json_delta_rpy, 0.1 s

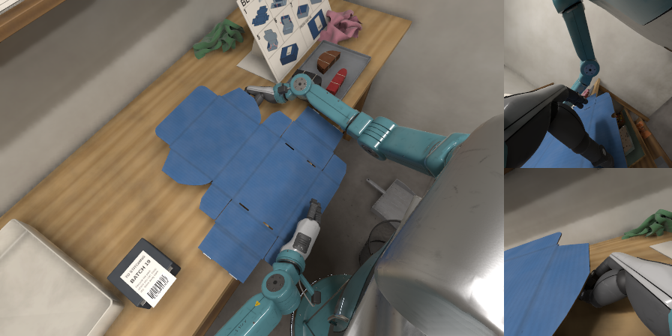R 685 -285 880, 25 84 -49, 96 -27 4, 0, tips 14 39 124, 21 48 125, 4 49 125. L 311 -87 862, 27 -52 -81, -5 83 -55, 96, tips 15 12 123, 21 -106 124, 4 -106 125. Base. Camera 229 172 1628, 35 -36 -87, -81 -58 -8

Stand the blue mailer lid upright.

{"right": {"position": {"x": -1.1, "y": 7.1, "z": 0.7}, "rotation": {"roll": 0.9, "pitch": 0.4, "yaw": 0.9}, "grip": 0.01}, "left": {"position": {"x": -0.7, "y": 0.1, "z": 9.5}}}
